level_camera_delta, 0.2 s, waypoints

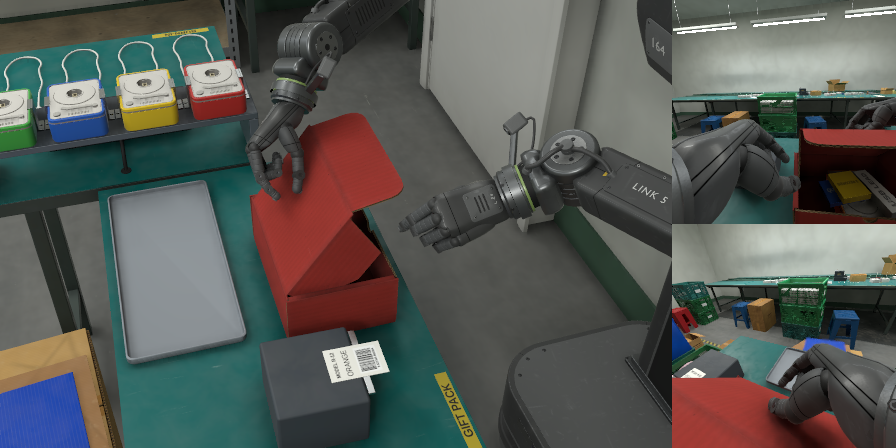R -73 693 890, 31 73 -61, -92 8 -37, 8, tips 13 25 104, 13 55 105, 5 36 62, -8 34 56, -18 32 50. L 92 673 794, -58 71 39, 73 24 64, 10, tips 12 -23 105, 12 -56 106, 5 -37 60, -8 -34 55, -18 -33 50. Base. Camera 852, -1 65 76, 100 1 0

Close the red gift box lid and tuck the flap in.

R503504502500501500504t500497500i500500500m500501500r500500500l500500500 L484457528485520498501t500500500i500500500m500500501r500500500l500500500 B500500500
